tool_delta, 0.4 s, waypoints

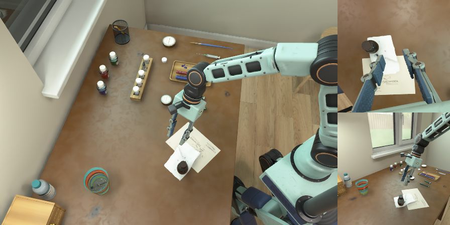R 40 920 446, -23 93 -30, -81 -1 59, 44. Camera 1054, 1 86 51, 100 -1 0

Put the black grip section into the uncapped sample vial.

R541432524487524525505
